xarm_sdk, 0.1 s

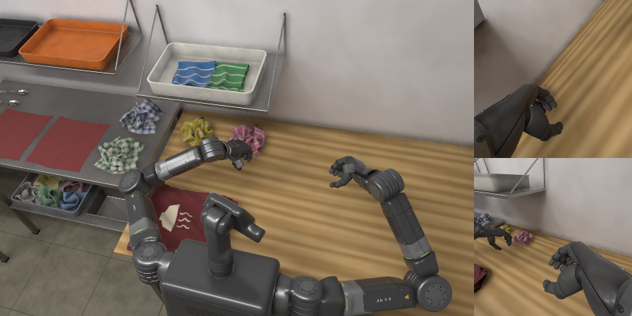R 466 -242 248, -1 58 -82, 99 10 7, 32, tips 15 23 124, 21 70 125, 4 70 125, -13 70 122, -28 73 109. L 573 93 100, 7 -5 -100, -91 40 -8, 32, tips 15 -23 125, 21 -70 125, 4 -71 125, -13 -71 122, -27 -73 110. Base. Camera -298 -257 1293, 58 25 -78, 27 -96 -10
right.set_servo_cartesian([465.9, -242.4, 247.6, 175.4, -35.1, 98.4])
right.set_gripper_position(279)
right.move_thumb(15.1, 23.4, 124.4)
right.move_index(20.7, 69.9, 125.3)
right.move_middle(3.6, 70.0, 125.3)
right.move_ring(-12.5, 70.4, 121.7)
right.move_little(-27.9, 73.2, 109.1)
left.set_servo_cartesian([573.5, 93.1, 100.2, -175.3, -0.9, -113.9])
left.set_gripper_position(284)
left.move_thumb(14.9, -23.2, 124.5)
left.move_index(20.6, -70.1, 125.1)
left.move_middle(3.9, -70.6, 125.0)
left.move_ring(-12.9, -71.2, 121.8)
left.move_little(-27.4, -72.9, 109.5)
base.move(0.0, 0.0, 0.0)

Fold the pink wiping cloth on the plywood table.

right.set_servo_cartesian([466.0, -242.5, 247.4, 175.5, -35.1, 98.4])
right.set_gripper_position(277)
right.move_thumb(15.0, 23.6, 124.4)
right.move_middle(3.6, 69.9, 125.3)
right.move_ring(-12.6, 70.3, 121.7)
right.move_little(-27.8, 73.0, 109.0)
left.set_servo_cartesian([614.3, 88.6, 83.0, -175.1, -0.5, -121.9])
left.set_gripper_position(293)
left.move_thumb(15.0, -22.7, 124.5)
left.move_index(20.6, -71.1, 125.1)
left.move_middle(3.9, -70.7, 125.0)
left.move_ring(-12.8, -71.3, 121.8)
left.move_little(-27.3, -72.6, 109.5)
